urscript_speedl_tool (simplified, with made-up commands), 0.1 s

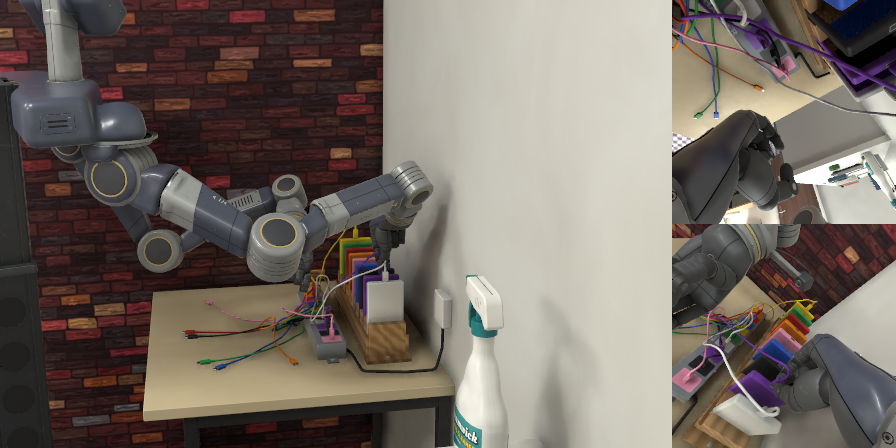R 89 558 1746, 0 100 10, -26 -9 96, 0, tips 15 41 123, 16 56 125, 7 45 63, -10 43 56, -22 42 51. L -59 547 1683, 22 -5 -98, 12 -99 8, 10, tips 17 -29 106, 17 -65 108, 6 -43 74, -10 -41 66, -22 -39 59. Base. Camera 739, 0 26 97, 100 1 0

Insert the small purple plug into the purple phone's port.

right: speedl(in_tool([-0.002, -0.004, 0.005, -0.02, 0.08, 0.00]), a=5)
right: rq_move(254)
right: set_thumb([0.000, 0.000, 0.000])
right: set_index([0.000, 0.000, 0.000])
right: set_middle([0.000, 0.000, 0.000])
right: set_ring([0.000, 0.000, 0.000])
right: set_little([0.000, 0.000, 0.000])
left: speedl(in_tool([0.000, 0.000, 0.000, 0.00, 0.00, 0.00]), a=5)
left: rq_move(229)
left: set_thumb([0.000, 0.000, 0.000])
left: set_index([0.000, 0.000, 0.000])
left: set_middle([0.000, 0.000, 0.000])
left: set_ring([0.000, 0.000, 0.000])
left: set_little([0.000, 0.000, 0.000])
set_base([0.000, 0.000, 0.00])
